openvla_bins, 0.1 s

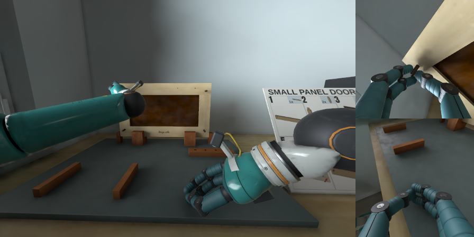R 31 159 248, -68 58 44, 43 -18 89, 0, tips 0 -7 144, 12 2 146, -12 1 143. L -250 -111 507, -54 -31 79, 46 67 58, 0, tips 0 9 145, 12 -11 147, -12 -3 144. Base. Head 3 10. Camera 236, 0 -98 -18

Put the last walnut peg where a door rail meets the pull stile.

128 128 128 128 128 128 0 128 128 128 128 128 128 128 128 128 128 128 128 128 128 128 16 128 131 128 128 126 128 128 125 129 128 128 128 128 128
